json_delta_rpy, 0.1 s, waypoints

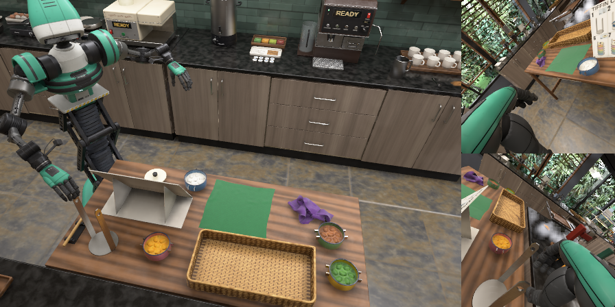R 676 -401 1115, 22 6 -97, 96 17 23, 34, tips 15 22 124, 21 71 126, 3 71 126, -13 72 122, -28 74 109. L 401 404 1136, 18 1 -98, -98 0 -18, 96, tips 15 12 123, 21 -106 124, 4 -106 125, -13 -107 122, -28 -104 102. Base. Camera 1704 -611 2103, -49 55 -67, 74 67 1

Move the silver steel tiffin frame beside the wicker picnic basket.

{"right": {"position": {"x": 0.3, "y": 0.6, "z": -31.7}, "rotation": {"roll": 0.0, "pitch": 0.4, "yaw": 0.6}, "grip": 0.36, "thumb": {"thumb_x": -0.9, "thumb_y": -1.3, "thumb_z": -0.9}, "index": {"index_x": 0.0, "index_y": 0.1, "index_z": 0.0}, "middle": {"middle_x": 0.0, "middle_y": 0.2, "middle_z": 0.1}, "ring": {"ring_x": 0.0, "ring_y": 0.1, "ring_z": 0.0}, "little": {"little_x": 0.1, "little_y": 0.1, "little_z": 0.0}}, "left": {"position": {"x": -0.3, "y": -0.4, "z": 0.6}, "rotation": {"roll": 0.5, "pitch": -0.5, "yaw": -0.1}, "thumb": {"thumb_x": -0.1, "thumb_y": -0.1, "thumb_z": 0.0}, "index": {"index_x": 0.0, "index_y": 0.1, "index_z": 0.0}, "middle": {"middle_x": 0.0, "middle_y": 0.1, "middle_z": 0.0}, "ring": {"ring_x": 0.0, "ring_y": -0.1, "ring_z": 0.0}, "little": {"little_x": 0.0, "little_y": 0.1, "little_z": 0.0}}}
